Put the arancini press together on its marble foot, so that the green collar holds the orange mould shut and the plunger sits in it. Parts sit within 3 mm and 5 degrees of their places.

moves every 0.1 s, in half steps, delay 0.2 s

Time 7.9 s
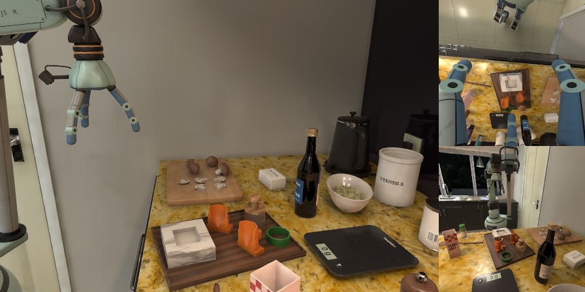C519 R439550423500600500531500595142t500418647i571541647m429541647e357507398

hold
B503500505
B511499517
B521499532
B531499547
B538500559
B543500566
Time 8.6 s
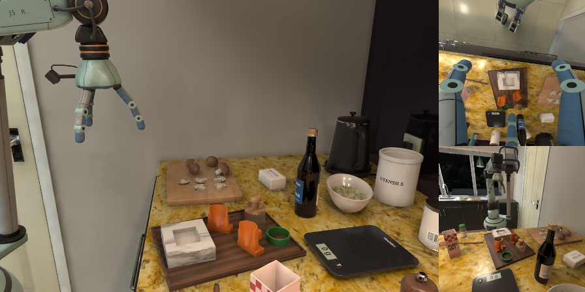C519 R444550427500600500523500597142t500418647i571541647m429541647e365507396

B545500569
B544500568
B540500562
B534499553
B525499539
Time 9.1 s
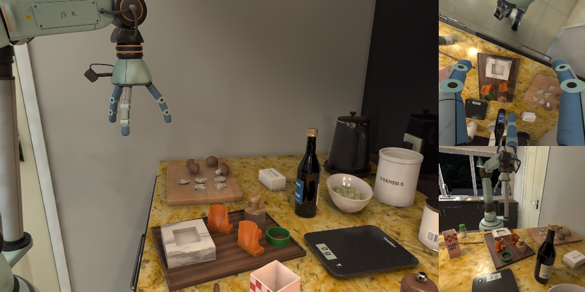C519 R458550443500600500498500600142t500418647i571541647m429541647e388507393

B515499524
hold
hold
hold
hold
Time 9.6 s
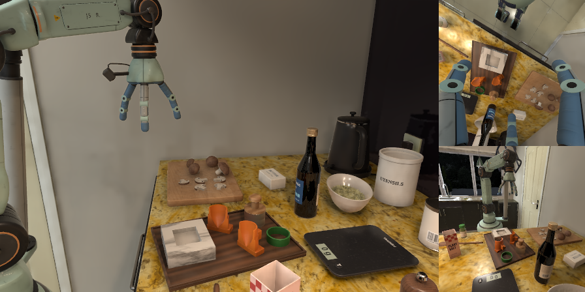C519 R461550449500600500490500600142t500418647i571541647m429541647e396507393

hold
hold
hold
R508506497500504500500t500502500i498499500m502499500
R521516496500508500500t500512500i490494500m510494500
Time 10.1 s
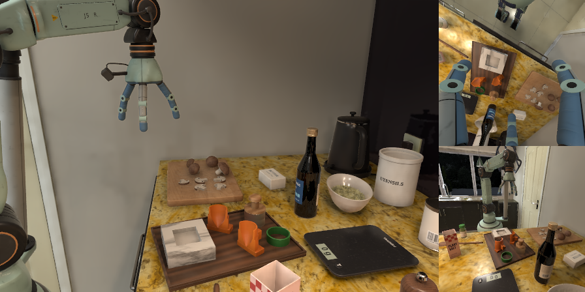C519 R461550448500600500490500600142t500418647i571541647m429541647e396507393

R539530491500512500500i490494500m510494500
R558542486500518500500t500510499i491495499m509495499
R570550483500524500500t500507499i491495499m509495499
R576556481499526498500t500506500i490495500m510495500
R577562483499526498500t500505500i489494500m511494500
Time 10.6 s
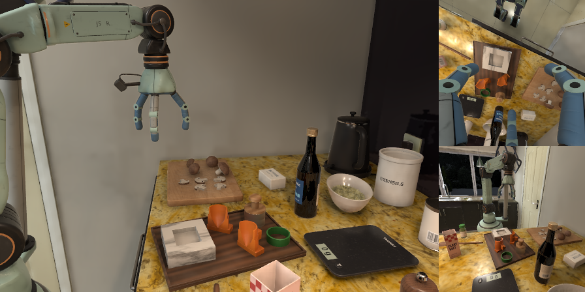C519 R473559445499600500505500600118t500433646i558533647m442533647e401508397

R577566483501528497500t500506500i489494500m511494500
R576566481501528497500t500507500i490494500m510494500
R578568480499528498500t500508500i490494500m510494500
R577570483500528500500t500509500i490494500m510494500
R577572483502528499500t500509500i490494500m510494500
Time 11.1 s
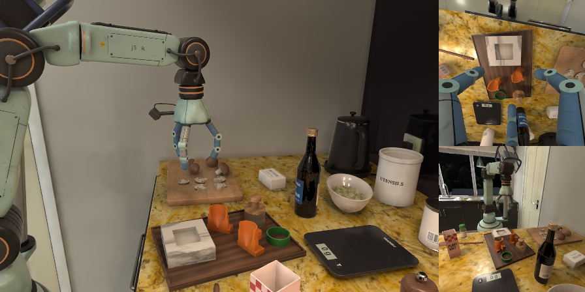C519 R492575440500600500528500596090t500441646i543525647m457525647e411510402

R572568481501526497500t500509500i490494500m510494500
R570566483499526498500t500511500i490494500m510494500
R567562485499524498500t500512500i490494500m510494500
R565560486501522497500t500512500i496497500m504497500
R559550485501522497500t500512500i496497500m504497500
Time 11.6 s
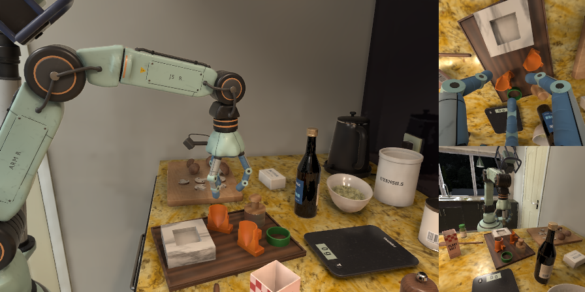C519 R512594435499600500551500586057t500457647i529517647m471517647e429518406

R553542486501520497500i499500500m501500500
R541532490500514500500t500505498i489494496m511494496
R526520495500508500500t500504500i499499500m501500500
R511510498t500507498i491495497m509495497
Rt500516494i483490491m517490491
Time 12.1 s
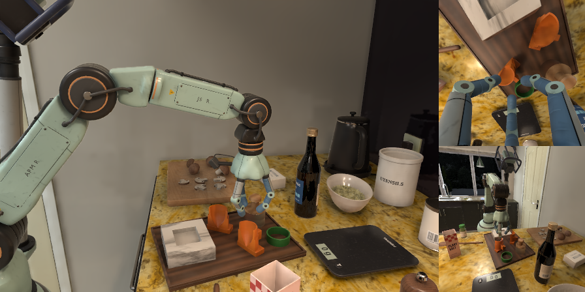C519 R526606432500600501565500576035t500471646i520512645m480512645e442527408

R499500498t500501500i499500500m501499500
Rt500495503i509505504m491505504
hold
hold
R500500500
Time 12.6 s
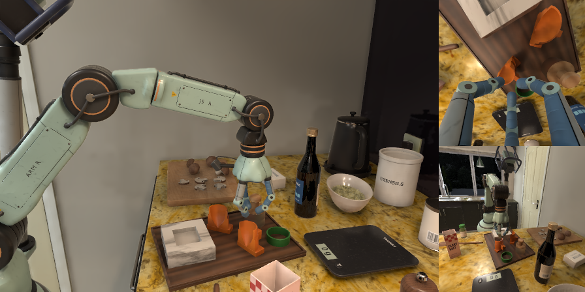C519 R527606432500600501565499576032t500474646i520512646m480512646e443528408

R502508499
R503518498
R503526498
R503530498
R502534499
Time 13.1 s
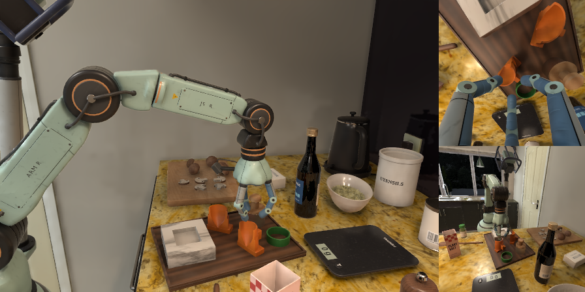C519 R527610431501600501565499576037t500473647i523513647m477513647e444529408

R500532500
R500528500
R500522500
R500512500
hold
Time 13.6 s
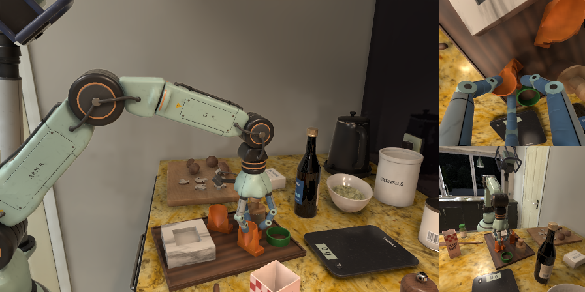C519 R527618431500600501565499576037t500473647i523513647m477513647e446530409

R500500500
hold
Rt500510500i491495500m508496500
Rt500513501i492495501m508495501
Rt500513500i491495500m509495500
Rt500516496i494497499m507496499
hold
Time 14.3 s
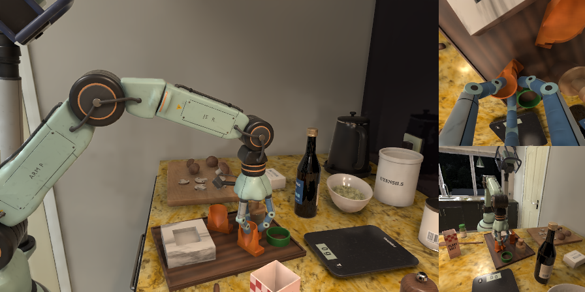C519 R527618431501600501565499576018t500485648i516509648m484509648e446530409

hold
Rt500509496i497498499m503497499
Rt500512494i496496498m504495498
Ri495494497m505494497
Ri494492497m507491496
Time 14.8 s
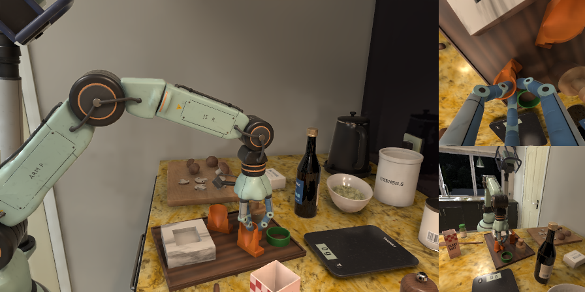C519 R527618431501600501565499576009t500495645i513509647m487509648e446530409

Rt500510495i493489496m508489495
Ri493488495m509487494
hold
hold
R500490500500502500500
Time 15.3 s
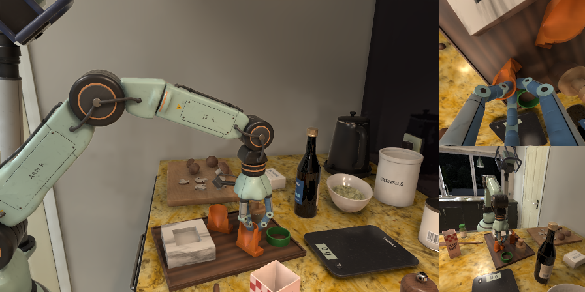C519 R527618431501600501565499576008t500494646i512507647m487508648e446530409

R496476501i499499499m502499499
R475462502501508497500i498499498m502498498
R451452501502516496500i497498497m503496496
R426452504502524496500i496494496m503493496
R408460506502528496500i495491495m505489494
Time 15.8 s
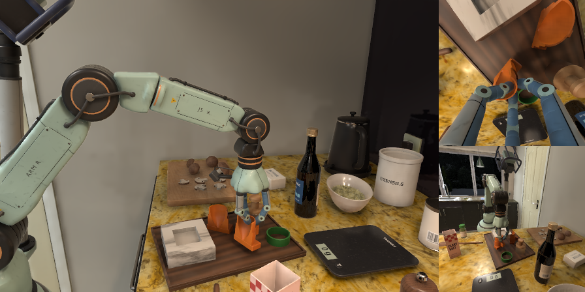C519 R522611431502600501570497571009t500496645i513510647m487511647e439525407

R399472507502528496500i494488495m506486494
R401482506502528496500
R411494506502526496500
R424504505502522496500i499497500m502498500
R446510502502514499500i499496501m504497501
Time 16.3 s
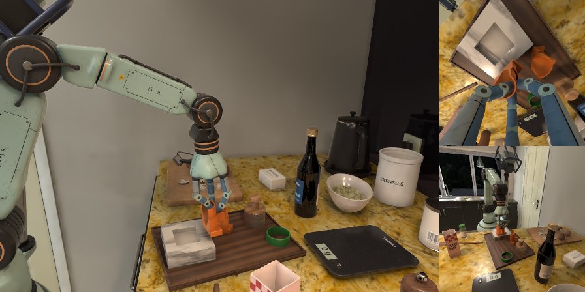C519 R497604433508600502586492551008t500495645i512509646m486508646e415512402

R468508502500508500500i498494500m506495500
R487506502500504500500i497490499m507491499
Ri495488497m508487496
Ri494487495m508485493
hold
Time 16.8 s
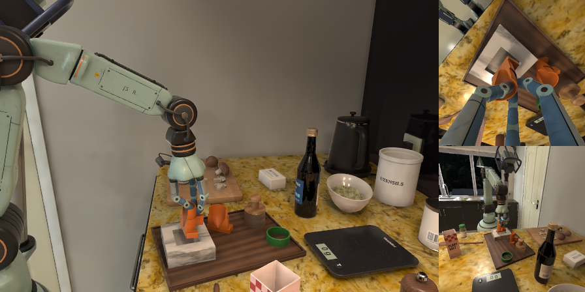C519 R489606434510599502589490544008t500496645i513508649m488510650e409509400

hold
R497502499504504495500i498501498m500499498
R497506499507508488500i499503498m498500498
R497508499506508484500i501504498m496500498
R496510501505508482500i500499497m498496497
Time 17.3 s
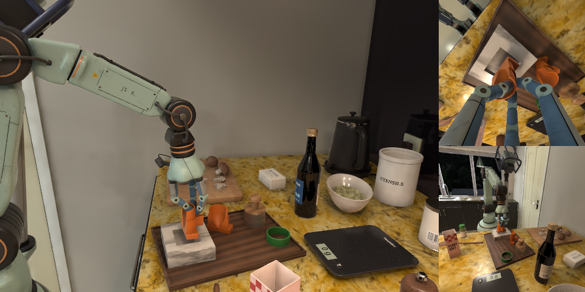C519 R489606434512599504590487542009t500495645i513509648m487510649e408509399

R497510499504506488500i499493496m501491496
R498510501i498487497m504487496
R500512500502502499500
R503512501
R503512501500500500500i498493501m506495500
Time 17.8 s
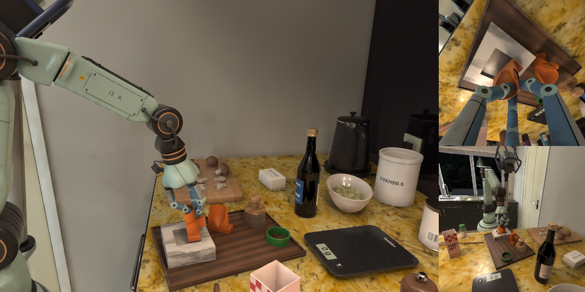C519 R488609434523597507590476536009t500497644i513511646m485509647e403508398

R504514502i497489500m507494500
R500500500500500500500i498486500
R501498502i498483498m510491496
R501502502i496482496m512489493
Ri495482493m510490494
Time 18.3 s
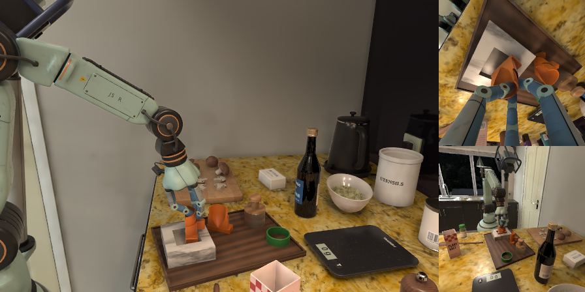C519 R489609434523597507590476536008t500496645i513509649m486509649e404508398

hold
hold
R499498503498498501500
R501492502
R500488500
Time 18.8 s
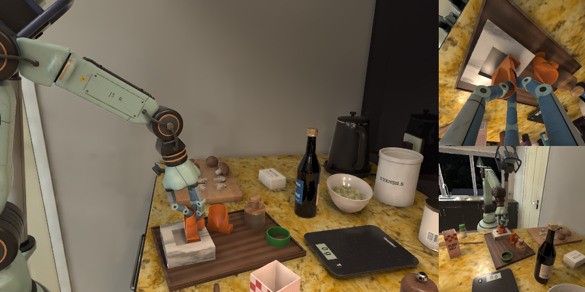C519 R489609434523597507590476536008t500494646i513505648m487508649e404508398

R500486500
R500490500
hold
hold
hold
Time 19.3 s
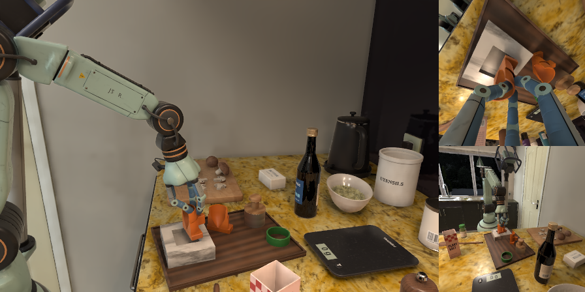C519 R489607434523597507590476536008t500493646i514503648m488509649e403508397

R500500500498504501500
R498502501496510501500
R498504501492516503500
R498504501492520506500
R498506501493516504500
R498510501497508502500
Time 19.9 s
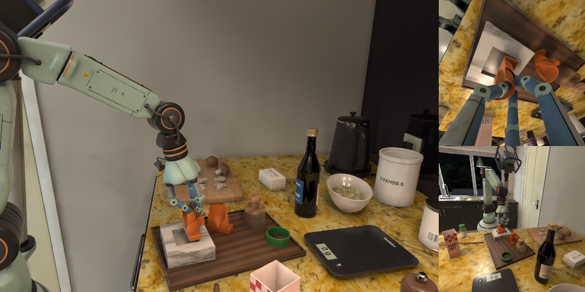C519 R489607434521598500594480527008t500493646i514503648m488509649e405508399

R500512500
R500512500
R503510501
R506508501
R507508503
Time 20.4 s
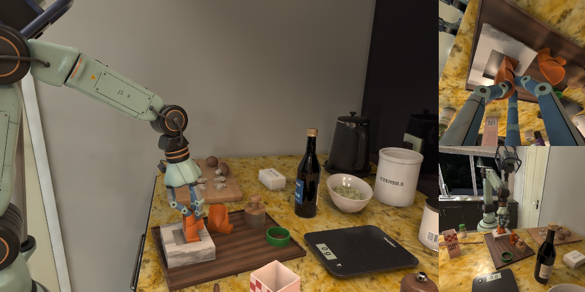C519 R489610434520598497595482524008t500493646i514503648m488509649e407509400

R504510502
R501510502
hold
Ri497505498m499497498
Ri496509498m495497498
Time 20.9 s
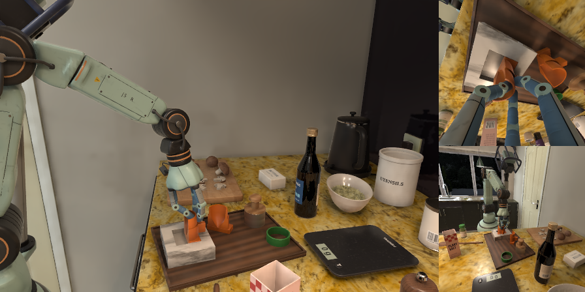C519 R490612435520598498595481524008t500493646i514503648m489509649e409509401

Ri496512498m492495499
Rt500489501i505508499m490499499
Rt500491499i510502500m488499500
Rt500491498i510497501m486500501
Rt500490499i505495502m498503502
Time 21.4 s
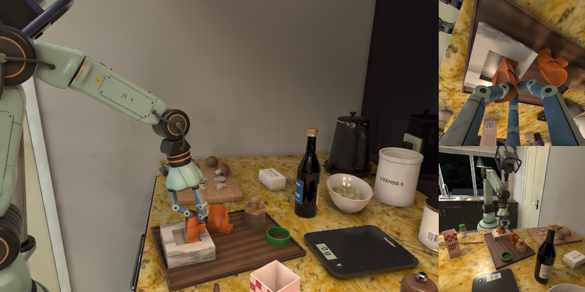C519 R490612435520598498595481525021t500491644i516515646m480511648e409510401

Rt500491502i501497501m504502500
Rt500495504i500499500m506500499
Rt500500503i500501499m503499498
hold
Rm500499499
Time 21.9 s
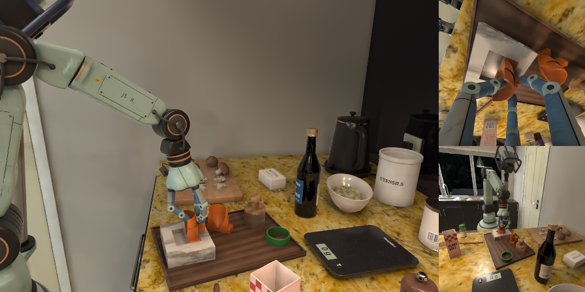C519 R490612435520598497595481524029t500481646i521511647m479513648e409510401

hold
hold
R500488500t500491500i502501499m498501499
R500476500
R500462500m498501500
R504452502498498501500i501501500
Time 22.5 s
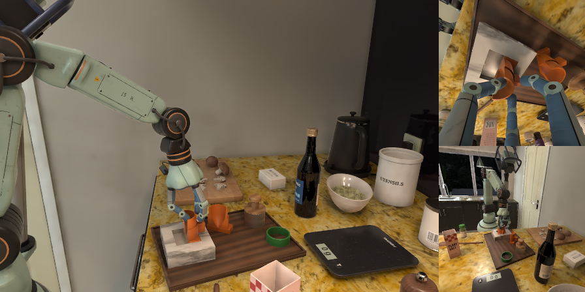C519 R490610435520598497595481524034t500476647i522512646m478513646e408509400

R517454515499488506500
R531468530497476509500
R540488538496468512500
R541508540498466511500
R542520542498464511500
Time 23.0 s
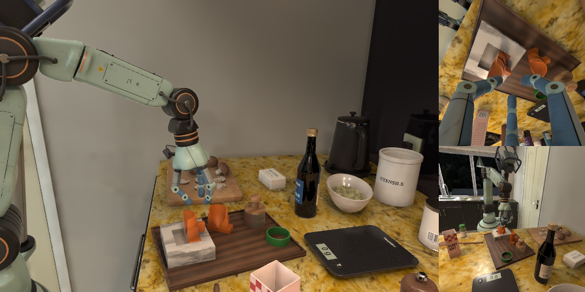C519 R495601440514599498591488539037t500474646i523513646m477513647e413511403

R542526542498464511500
R542528542501466512500
R540528538501466512500
R531522530501472509500
R520516520501482504500
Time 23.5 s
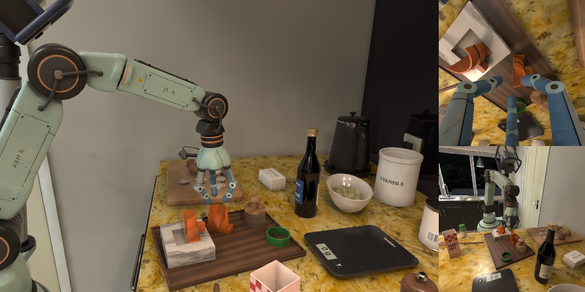C519 R506607451503600500574498567037t500474646i523513646m477513647e430520412

R508508509501492502500
R502502503
hold
hold
R502510499
R502520499
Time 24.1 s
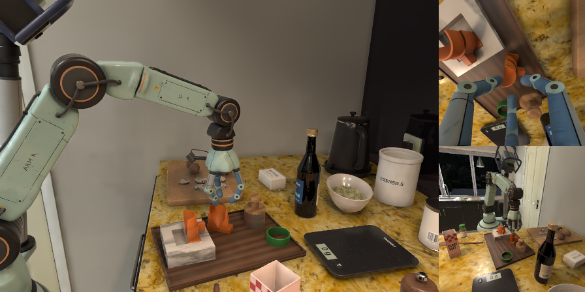C519 R509609454500600500568499573037t500474646i523513646m477513647e434522414

R502528499
R500532500
R500530500
R500522500
R500512500
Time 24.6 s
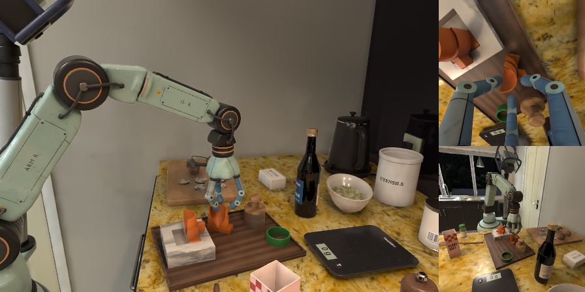C519 R509615454500600500568499573037t500474646i523513646m477513647e435524415

hold
hold
Rt500510500i492496501m508495500
Rt500512501i493496502m508495501
Rt500513500i492495501m508495500
Rt500515497i493496499m506496499
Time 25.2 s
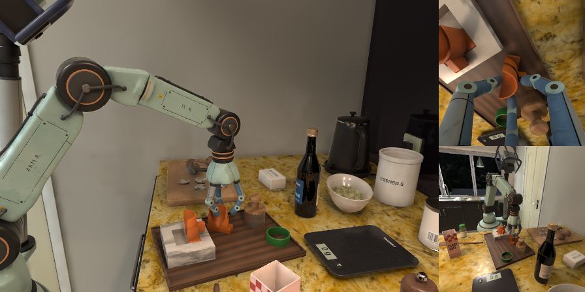C519 R509618454501600500568499573029t500478647i520512647m480512647e436524415

Rt500513496
Ri494497498
Rt500507497i492496497m505498499
Rt500510496i490494496m508496498
Rt500511495i489492495m510494497
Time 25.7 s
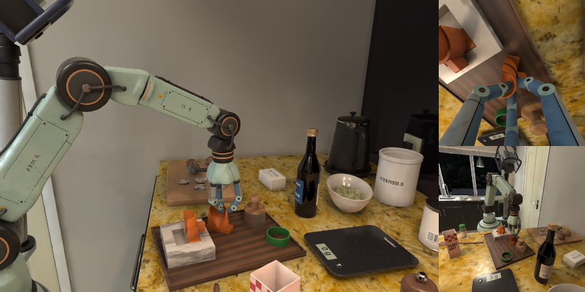C519 R509618454500600500568499573010t500494645i514509648m486508647e436524415

Rt500512494i488491493m511492495
Rt500513493i488489492m512490494
Rt500513492m512489492
R500500500
R500492500
R499478498500496500500
R494462494500482500500
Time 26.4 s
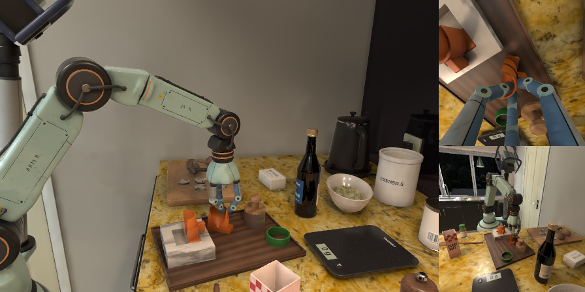C519 R509618454501600500568499573007t500496645i513508648m487508648e436524415

R487448492500468500500
R483440489500458500500
R482440488500454500500
R481444486500452500500
R480446484500450500500
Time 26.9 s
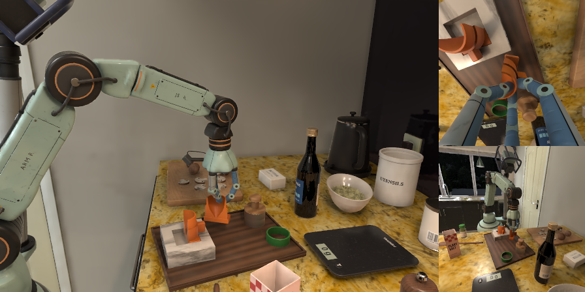C519 R506606452501600501547499588007t500496645i513508648m487508648e430519412

R476450482500450500500
R472452480500450500500
R467458479498450501500
R464464478498450501500
R462468475500452500500
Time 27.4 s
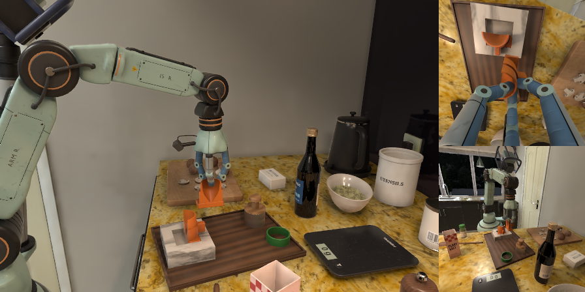C519 R501593448501600502507498600007t500496645i513508648m487508648e423515408

R457472471500450500500
R454478470498450501500
R454484470498450501500
R458492473501450502500
R462500475501450502500
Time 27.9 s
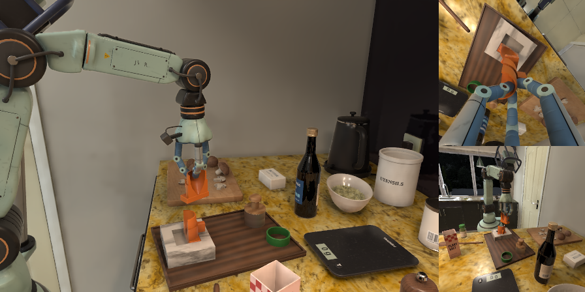C519 R488584440500600501457499590007t500496645i513508648m487508648e409509400

R467510476498452501500
R472518480498452501500
R477530484500450500500
R484538487500450500500
R491548489500450500500
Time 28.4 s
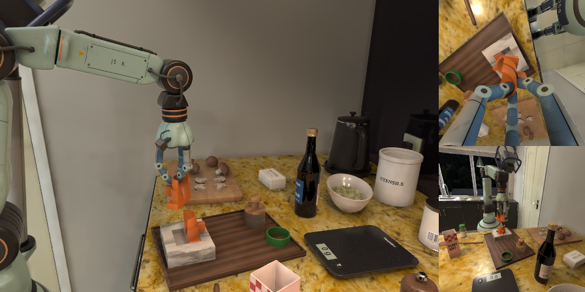C519 R479586434499600501423499564007t500496645i513508648m487508648e402508397

R494556492500450500500
R496558493500454500500
R496552493500456500500
R497538495500468500500
R498524497500480500500
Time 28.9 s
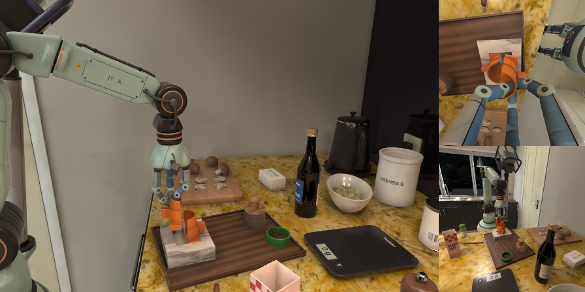C519 R476601431499600501402498519007t500496645i513508648m487508648e402508397

R499512498500490500500
hold
hold
hold
R504502502
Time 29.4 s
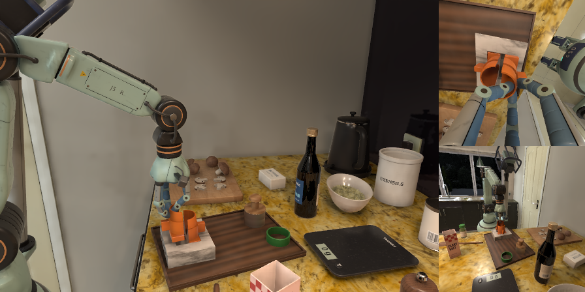C519 R476606430498600501400498505007t500496645i513508648m487508648e403508397

R508504504
R509504506501500502500
R509504506
R508506504499500503500
R505506504
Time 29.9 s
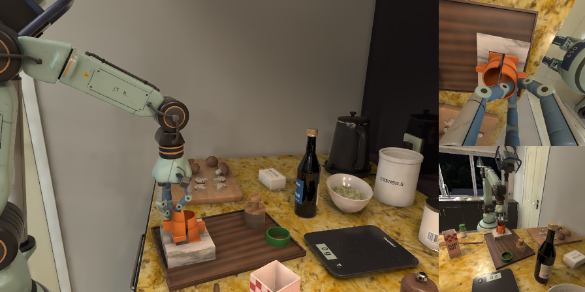C519 R477606431498600501400498505007t500496645i513508648m487508648e405508398

R504508502501500502500
R503510501
R500512500
R500510500
R500510500
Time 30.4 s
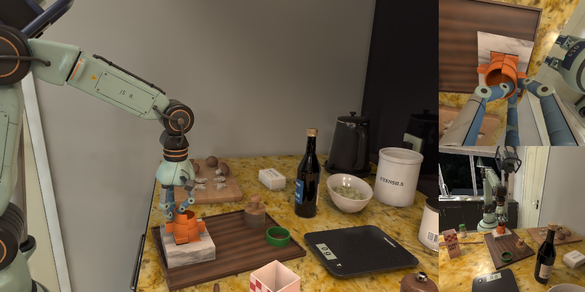C519 R479609432496600502400496505007t500496645i513508648m487508648e408509399

R500512500
R500512500
R500510500
R500506500
Rt500502498i499498499m501498499
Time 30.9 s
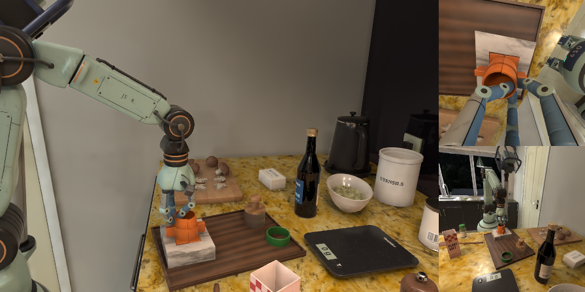C519 R479612432496600502400496505007t500496645i513508648m487508648e409510400

Rt500504496i498497498m502496497
Rt500505495i496495497m503495496
Rt500501497i501498498m499498497
Rt500491500i508503499m492503499
Rt500488501i508503499m491504500
Rt500484502i509505500m489507501
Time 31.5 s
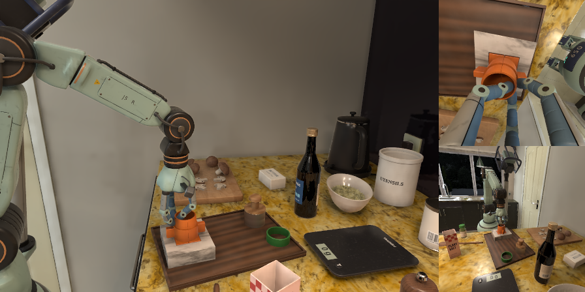C519 R479613432496600502400496505010t500494644i513508647m486509646e410510400

Rt500495503i504503501m496503502
Rt500503502i501501501m500501501
Rt500507501m503499500
hold
hold
